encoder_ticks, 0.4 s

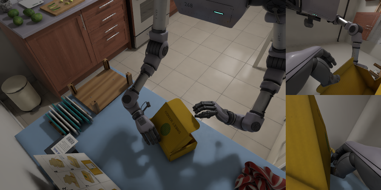R joints 6 -4 64 79 -64 -98, 418 7 64, 15 62 -77, 39 68 62, 13, tips 15 33 125, 22 61 126, 5 60 126, -12 61 121, -31 62 110. L joints -26 18 84 142 -81 -146, 244 118 187, 61 -76 -23, 7 34 -94, 31, tips 15 -24 124, 22 -69 125, 5 -69 125, -13 -69 121, -33 -70 110. Torso joints 736. Base. Camera 781 255 963, -48 -41 -78, -59 80 -6
2115,1998,2776,2951,1322,939,13,15,33,125,22,61,126,5,60,126,-12,61,121,-31,62,110,1752,2247,3006,3660,1127,388,31,15,-24,124,22,-69,125,5,-69,125,-13,-69,121,-33,-70,110,736,0,0,2048

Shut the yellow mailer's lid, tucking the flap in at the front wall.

2115,1998,2776,2951,1323,938,13,15,33,125,22,61,125,5,61,125,-12,62,122,-31,62,110,1623,2342,3326,3557,1408,608,40,15,-20,124,23,-74,125,5,-73,125,-13,-73,121,-34,-74,110,736,0,0,2048
